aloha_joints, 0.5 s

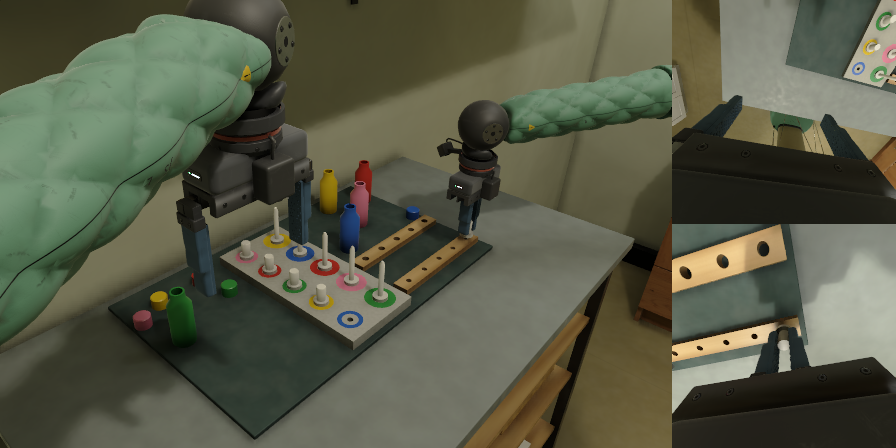R joints 100 65 -105 119 -89 83 -126, 663 -347 50, 0 0 -100, -2 -100 0, 14. L joints 118 57 -95 123 -67 97 -113, 596 237 302, 0 0 -100, 0 -100 0, 110. Torso joints 588. Base. Camera 236 523 610, 57 -64 -51, -74 -67 1
[2.057, 0.998, -1.656, 2.145, -1.178, 1.698, -1.980, 1.00, 1.747, 1.141, -1.829, 2.074, -1.559, 1.444, -2.203, 0.13, 0.588, 0.000, 0.000, 0.000]

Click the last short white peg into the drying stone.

[2.058, 0.997, -1.655, 2.143, -1.176, 1.699, -1.981, 1.00, 1.864, 1.101, -1.773, 2.075, -1.432, 1.554, -2.167, 0.00, 0.587, 0.000, 0.000, 0.000]
